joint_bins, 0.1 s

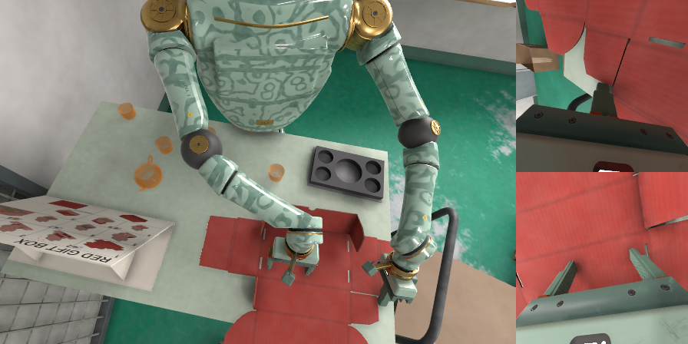R joints 81 -8 -92 47 86 -87 99, 603 32 17, 29 -7 -96, -23 -97 0, 96. L joints 66 32 -62 59 68 -58 -60, 706 277 16, 57 -10 -81, -80 17 -58, 0. Torso joints 308. Base. Camera 660 -86 771, -43 7 -90, 8 100 4

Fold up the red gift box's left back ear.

128 128 128 128 128 128 128 223 129 129 128 131 129 125 131 0 128 128 128 128
